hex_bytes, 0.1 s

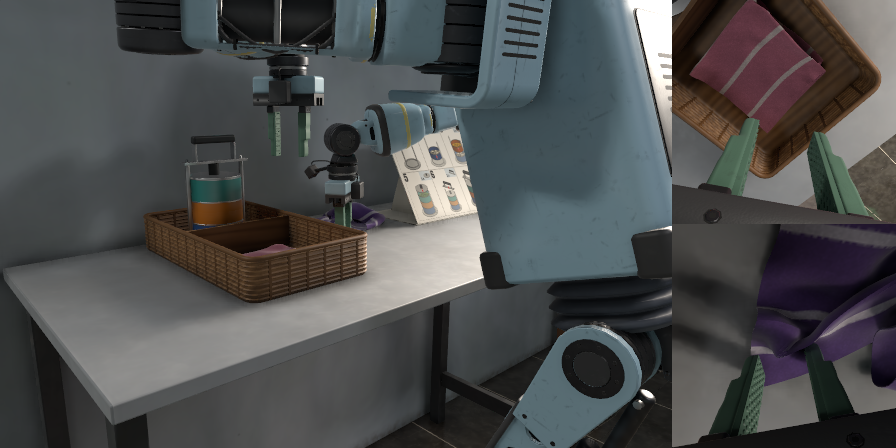R 17 289 1208, 2 100 1, 32 -2 95, 33. L -80 79 935, -1 100 0, 95 1 -32, 40. Base. Camera 304, 0 22 98, 100 0 0

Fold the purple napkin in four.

7FE80380A800800800B2C800800800800800800A2E800800800
